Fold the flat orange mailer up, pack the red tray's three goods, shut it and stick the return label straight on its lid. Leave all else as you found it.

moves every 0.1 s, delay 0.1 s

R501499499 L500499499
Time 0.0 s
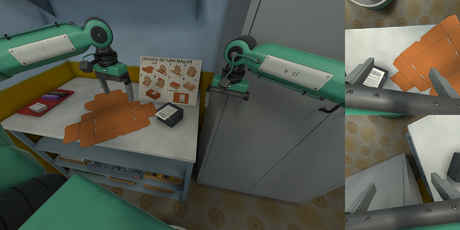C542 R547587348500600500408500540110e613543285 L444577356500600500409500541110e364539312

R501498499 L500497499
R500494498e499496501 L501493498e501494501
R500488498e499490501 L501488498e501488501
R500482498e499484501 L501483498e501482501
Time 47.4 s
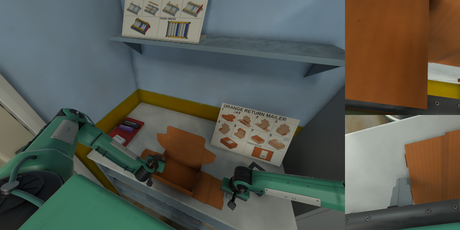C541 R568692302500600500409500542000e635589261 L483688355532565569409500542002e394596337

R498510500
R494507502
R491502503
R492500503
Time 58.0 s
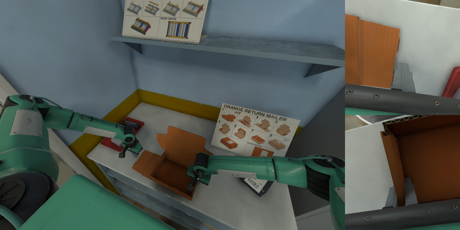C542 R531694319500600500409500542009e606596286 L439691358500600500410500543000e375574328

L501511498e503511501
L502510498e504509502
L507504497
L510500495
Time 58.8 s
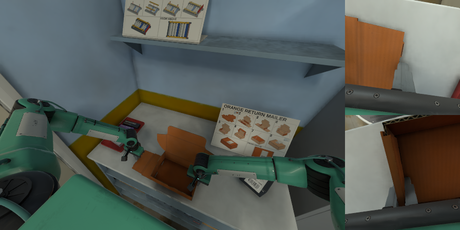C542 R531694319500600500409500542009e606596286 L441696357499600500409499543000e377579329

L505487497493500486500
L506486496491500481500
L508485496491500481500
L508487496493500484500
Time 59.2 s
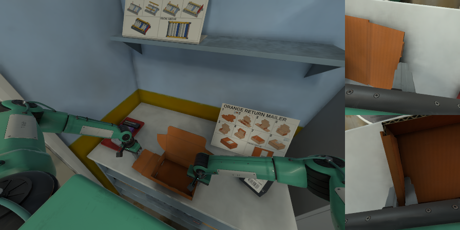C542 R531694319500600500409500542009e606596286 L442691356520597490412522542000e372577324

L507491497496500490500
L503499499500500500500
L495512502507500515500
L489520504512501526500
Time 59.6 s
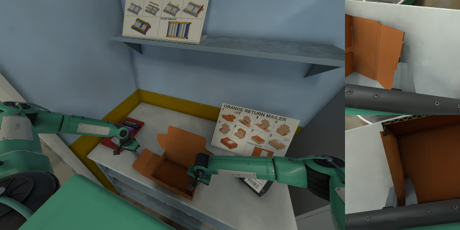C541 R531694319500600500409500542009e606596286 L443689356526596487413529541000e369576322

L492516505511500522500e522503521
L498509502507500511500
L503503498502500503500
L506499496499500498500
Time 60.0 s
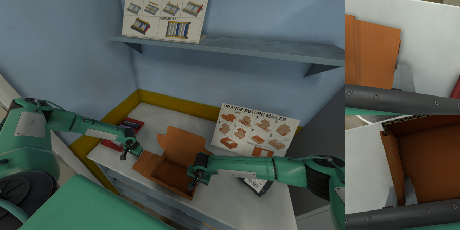C542 R531694319500600500409500542009e606596286 L440696357501600500410501543000e376578329

L506494496495500491500
L505489496492500483500
L508485495491500479500
L511484495490500479500
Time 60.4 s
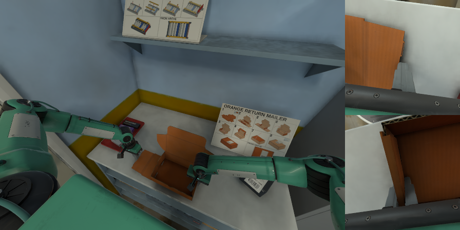C542 R531694319500600500409500542009e606596286 L442694356513599493411515542000e373577326

L516486493491500480500
L520489491492500481500
L524488489494500487500
L527488486
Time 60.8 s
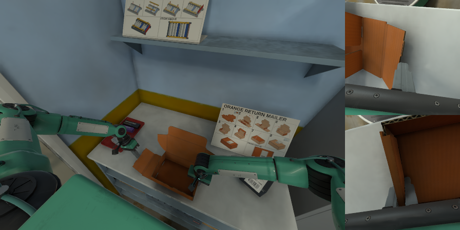C541 R532694319500600500409500542009e607596286 L446687355542588480420547537000e368577321

L521492490
L508495496500500499500
hold
hold
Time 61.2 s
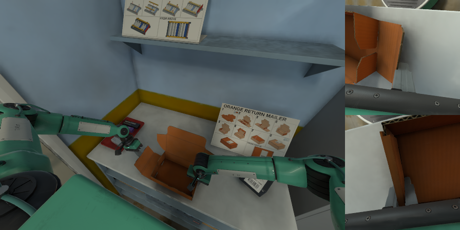C542 R531694319500600500409500542009e606596286 L452684352545587479422550537000e368577321

L509492495500500500510e503496504
L517483491500500500525
L524474488
L525472487500500500515
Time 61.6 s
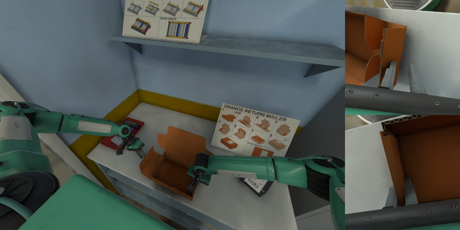C542 R531694319500600500409500542009e606596286 L457680350545587479422550537025e369576321

L530480485
L535492483500500500513
L534502483e520505519
L530509485500501499510e521506519
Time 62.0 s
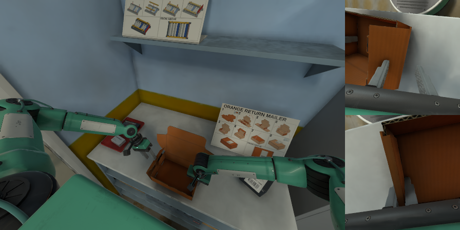C542 R531694319500600500409500542009e606596286 L470673343545587479421550537053e371575324

L521513489
L514513492500500501494
L509511493501500504500
L508508494503500506490
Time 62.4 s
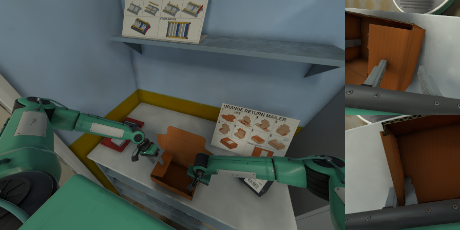C542 R531694319500600500409500542009e606597286 L478678339545587479421550537057e378578331

L506508496505500509500
L503509497506500512495
L501510498506501514500
L500510499507501515492
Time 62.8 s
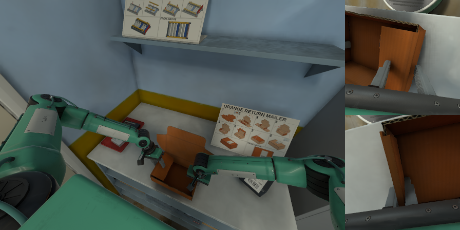C542 R531694319500600500409500542009e606597286 L480682338532594485415535540048e385578336

L499510500507500515500e528501517
L498510500507500515490
L496509501507500515500
L497510501507500514505
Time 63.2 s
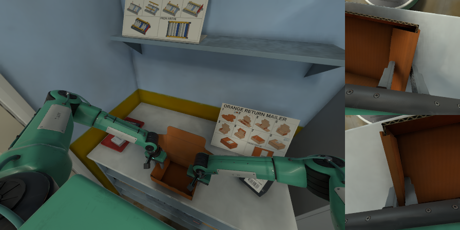C542 R531694319500600500409500542009e606596286 L479685339513599494411515542031e395578342

L498515500504500509500
L499517499
L499511499
L499504500501501500488
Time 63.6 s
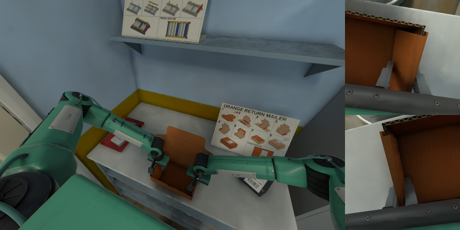C542 R530694319500600500409500542009e605596286 L479691339500600499409500542036e402582345

L498499501
L495499501500500501468
L494498502
L496498501
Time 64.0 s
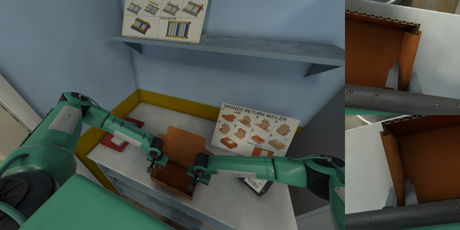C542 R531694319500600500409500542009e606596286 L477691340500600500410500543009e402582345

L498498500
L498498500
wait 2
L499498499500500500509
L499499499
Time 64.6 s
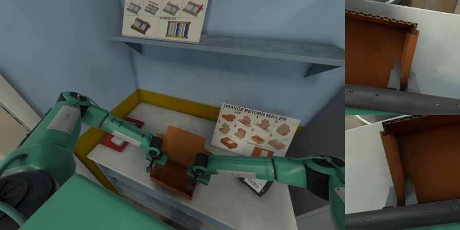C542 R530694319500600500409499542009e605596286 L476691340500600500410500543009e401581344

L499501500
L499502500
L499503500
L499505500e506501502
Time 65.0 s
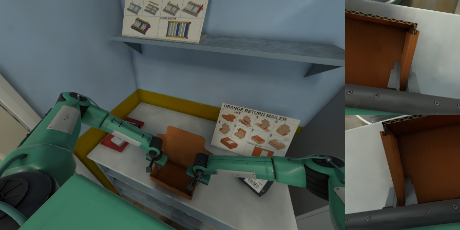C542 R530694319500600500409500542009e605597286 L476691340500600500410500543009e401582344

L499507499
L499507499
hold
hold
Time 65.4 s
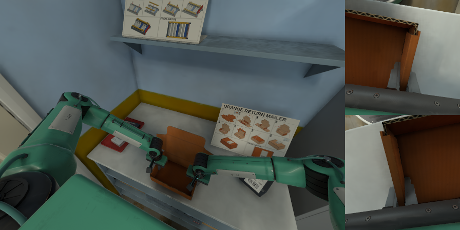C542 R530694319500600500409500542009e605597286 L477693340500600500410500543010e402582345

hold
R502501498500500500516 L499503500501500500516
hold
hold
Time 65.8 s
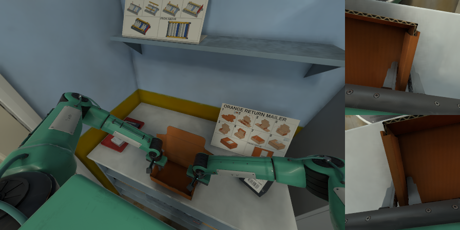C542 R531694319500600500409500542025e605597286 L476694340500600500410500543026e402582344

hold
R500497499 L500496498
R500488499 L500488498
R500477498500500499500 L501477499500500501500
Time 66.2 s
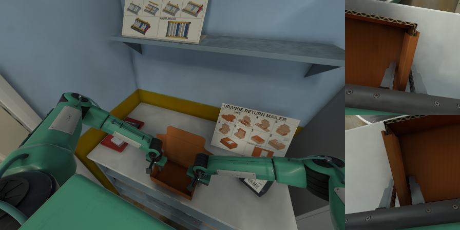C542 R530694319500600500409500542025e605597285 L476693340500600500410500543026e402582344

R499466496499500497500 L502466500501500503500
R498460494498501495500 L503460500502500505500e503480504
R497463494497501494500 L502464500503500506500e507482505
R497472494497500494475 L502472500503500506475e509487505
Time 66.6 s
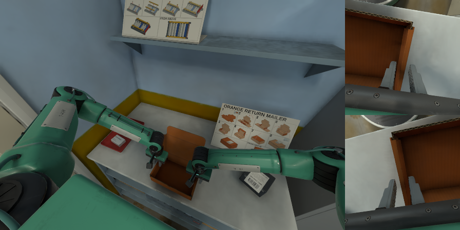C542 R530679317505600498410505543025e606589288 L477679340495600503410495543026e400576345

R498485496 L502485500502500504500e506492504
R500495498499500499500
R501502499 L500502499
R500504499 L500504498
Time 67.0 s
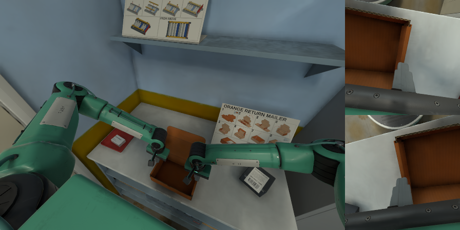C542 R529674316509599496410510542000e604584290 L477674341491599505410489542000e402572346

R500505498 L500505498
R500505498 L500505499
R500507499 L500507499
R500509499 L501508499
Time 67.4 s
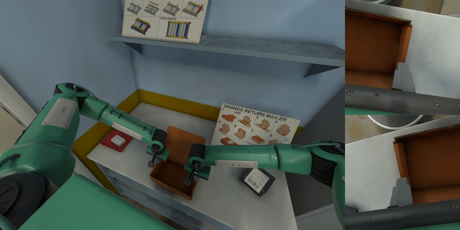C542 R529676316509599495410510542000e604585290 L477676341491599505410489542000e402573346

R501509499 L501508499
R501509499 L500510499
R501510499 L500511499
hold
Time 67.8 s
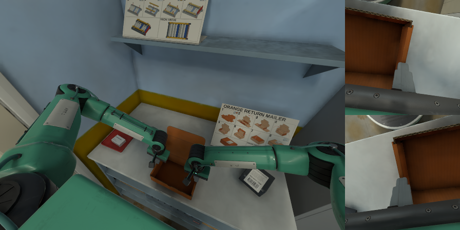C541 R529678318509599496410510542000e603587291 L477678342491599505410489542000e403575348

hold
R501498499 L498500499499499500500
R502486496499501501540 L494489501500497499540
R503472483497506506540 L479482506501489499540e473487489
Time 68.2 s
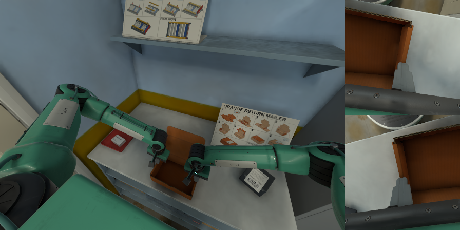C542 R529677317509599495410510542000e603586290 L476677341490599504410489542000e403574346

R506463468493512513537 L462480508501481498540e457485479
R521469465489518519500 L451488511501476498540e449491471
R536477472487522522500e564503443 L446495515501474498526e451495467
R542483483486523524500 L447500521500473498500e459496468
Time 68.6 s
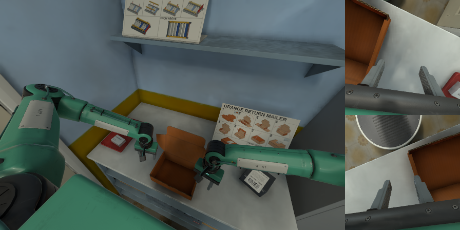C542 R533665307491599486417500556045e620583280 L462671345492600503402491519069e386570337

R540485495486523524500 L448502526500472498500
R531488510487524523500 L451503529501473498500
R523489523488525523500 L452504533501473499500
R518490533488525523500 L454505536501473499500
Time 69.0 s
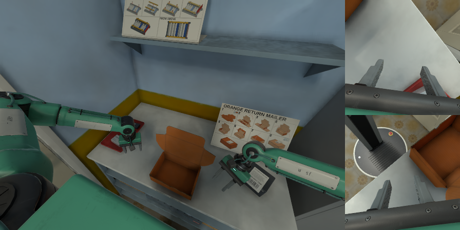C541 R550657306447582478448489585045e640588255 L437672358495600500404495473074e369568324

R515491539488525523500 L456505539501474498500
R514492543489526523500 L457505539501474498500e497498497
R511492544489524522500 L458504539501474499500
R499492547491515518500e481520518 L459503539502475499500
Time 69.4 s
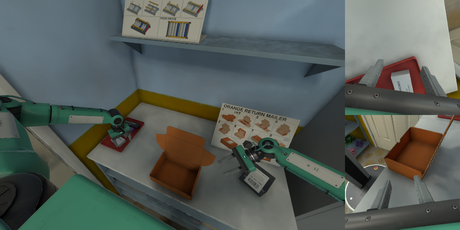C542 R557654324417556492487494599045e641597247 L418674375498600499422498438074e365568318

R485494547494506512500 L461504536502476499500
R478496538497499506500 L468504529501481499500
R479499524499495502500 L478502520501487499500
R488499510 L489499509501493500500
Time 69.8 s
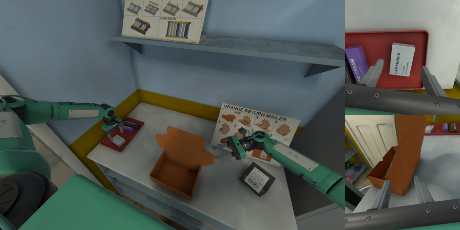C542 R553652340409542495495501600045e631604258 L404677388500600500443499418074e366569319

R496499501 L498498501
hold
hold
R509501494498503500500 L507498493500505500460
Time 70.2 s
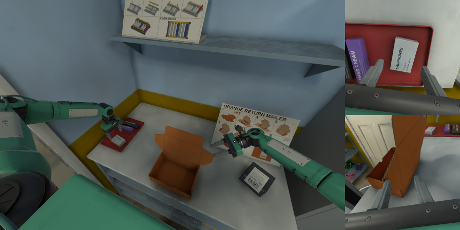C542 R549652343409541492492501600045e628605262 L401677391500600500448500414074e367570320

R517503487497505500475 L516497485500510500460
R520506472500501496500 L527494475500515501460
R514507460504493490500 L536492467499519502476
R502507455509485484500e516479490 L540491463499522502500e501496502
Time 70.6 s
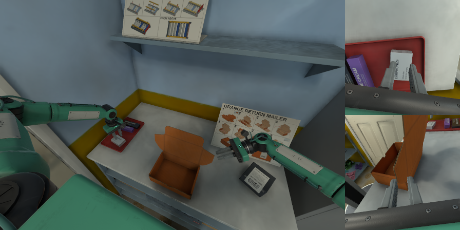C542 R556654335411545494494502600020e633604255 L410675383499600500435499424021e365569318

R492507456512479481500e511475500 L541492462499523502500e503496504
R488507457513477480500 L540493463499523501500e505498506
R486507457513476479500 L542494462499524501500
R487506462513476479500 L543493462499524502500
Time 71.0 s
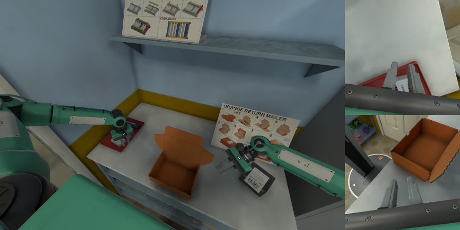C542 R552658316432570480463491593020e639595253 L427673367496600500413497451021e366568319

R486506470513477479480 L544492463499524502480
R482508484513477479500 L546493467499526502500e523499524
R477510499513477478500 L547495471499527502500
R473511512513478477500 L550496475499528502500
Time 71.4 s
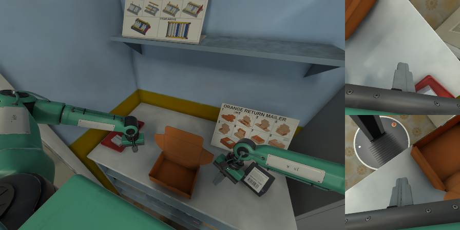C541 R545661307465591478431491572000e636586263 L447669353493600502401493488000e372568326

R471512521513479478500 L551498477499528502500
R470515524513480479500 L550499479499528502500e548502533
R472518522511482482500 L546501483499526502500e547502529
R479521514507488489500 L534507487500518501500e539504521
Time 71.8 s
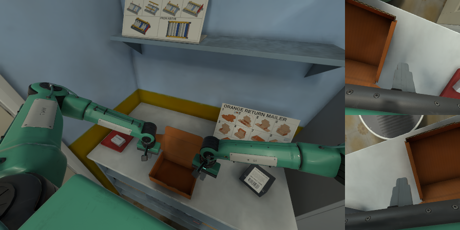C542 R532667315502600491412506547000e614581284 L468669343491600504405490529000e389569339

R488521507504495495500 L519514492500508500500e525507512
R495512501 L507510496500502500500e510508504
R498503499 Le502503501
hold
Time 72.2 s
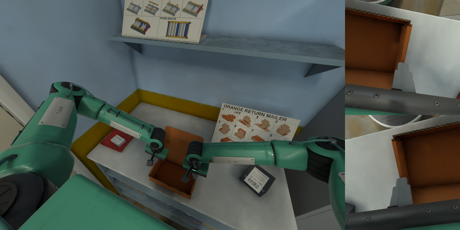C542 R527674319510599496409511540000e601583292 L475674341490599505409489540000e400572345

hold
R501499499 L501499499
hold
R502499499
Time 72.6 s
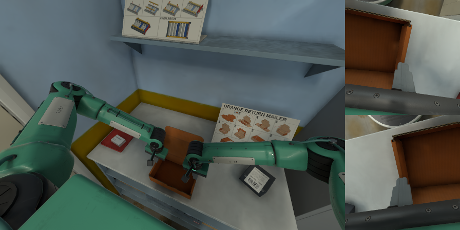C542 R527674319510599496409510541000e602583292 L475674341490599505409489540000e400571345

L501499499
hold
hold
hold
R501504498 L500504499
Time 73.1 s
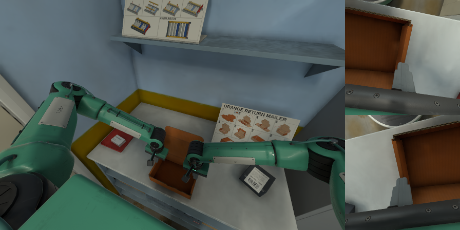C542 R528674319510599496409510541000e602583292 L475674341491599505409489540000e401571345

R501508498 L500509499
R500509498 L500510499
R500508498 L500509499
R501509498 L500508499
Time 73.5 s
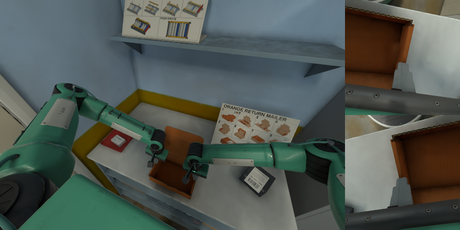C542 R528677319510599496409510541000e601585292 L475677341490599505409489540000e401573346

R501512498 L500511499
R500515498 L499514499
R500518498 L499515499
R501518498 L499516499
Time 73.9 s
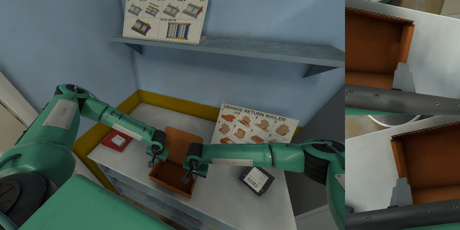C541 R528678321510599497409510541000e601586293 L476678343490599506409489540000e402575348

hold
hold
R501513498 L498504500
R501507498 L494492501498499499500
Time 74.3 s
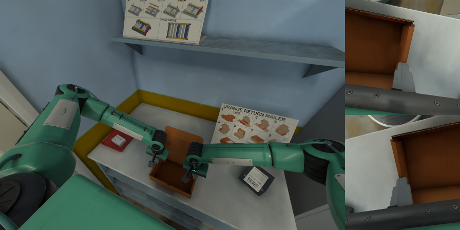C541 R528678321510599496409510541000e601586294 L476678343490599505409488540000e403575348

R501498498 L481481503494496499500
R498488497 L467474505490492499500e461482481
R488481495501500501500 L454479508485488499500e456485475
R478481492501500502500 L449489511481485498500e460491474
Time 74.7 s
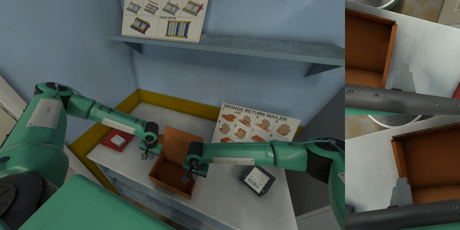C542 R527675318510599496409511541000e601584291 L468671343491599496407493536000e392570340

R470489491501500502500 L459500519477481498500
R466495491501500502500 L476507529474479499500
R465499491501500503500 L502513538472478499500
R466499491501500503500 L524516541473479498500
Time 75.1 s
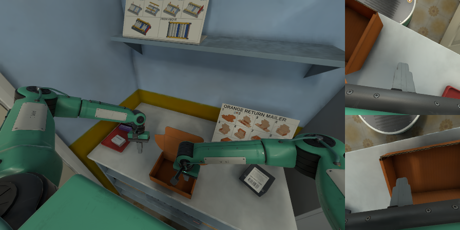C542 R514671315507600497409507541000e596584295 L451672354501590457400504506000e383570335

R468499490501500502500 L533516539476481498500
R470499490501500502500 L531515535479482499500e562537522
R469499490501500502500 L536514527482484499500
R466499490502500503500 L548513518483485499500
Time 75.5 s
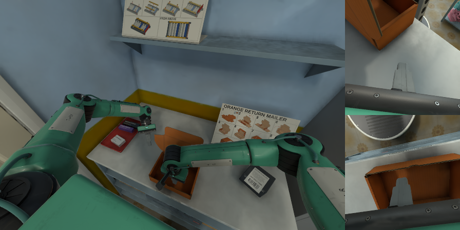C542 R501671312504600498409504541000e585587297 L462678369517572432402504480000e405584345

R467504492 L555512502487489500500
R469512495501500502500 L558509484494495500500
R476518499 L555505472
R485522502 L552503468
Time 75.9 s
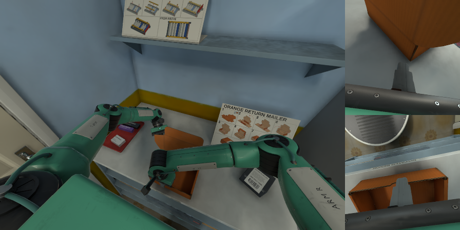C542 R485674309501600500409501541000e574591299 L487683369529557423406500465000e427598347

R493520503 L543502469500499500500
R497516503 L531501472
R499509502 L515500480
R499504500 L505500490
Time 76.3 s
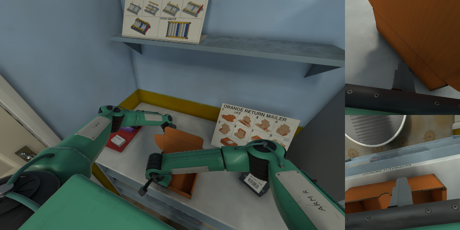C542 R482682311501600500409501541000e568596298 L503684357529557423407500464000e430600347

hold
L500499499
hold
hold
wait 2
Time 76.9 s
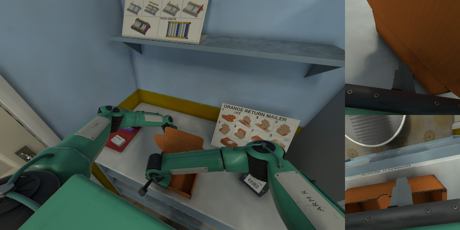C542 R482683311500600500409500541000e568596298 L504684356530557424407500464000e429600347

hold
R503487497500500501515 L500499498
R506475496500500501528
R517468497
R530468499
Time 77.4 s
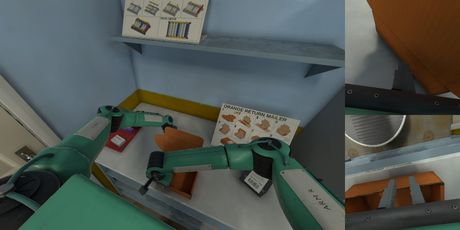C542 R484676310499600500409499541028e570594299 L504684356530557424407500464000e429600347

R547479504
R557493508
R563498510
R563500510500500499497
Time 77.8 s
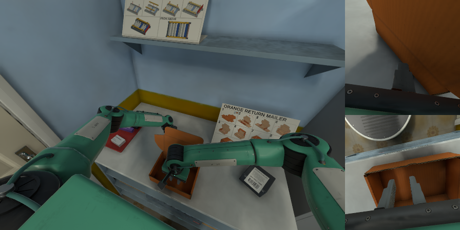C542 R505669313499600500409499541028e588586297 L504684356530557424407500464000e429600347

R556507509500500499496
R545517507
R527528504
R511537501500500500497
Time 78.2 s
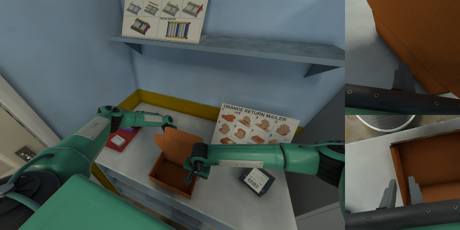C542 R526673317500600500409500541024e606584289 L503684356530557424407500464000e428600347

R501536499
R499531499
R499525499
R500521498
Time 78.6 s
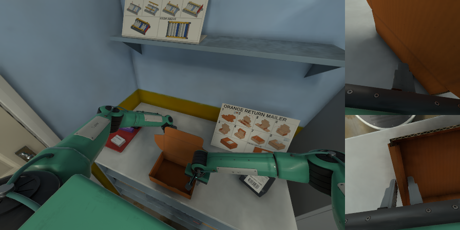C542 R528687317500600500409500541021e605592287 L503684356530557424407500464000e429600347

R501512499
R501504499500500500497
R500499499
R500499499500500500497
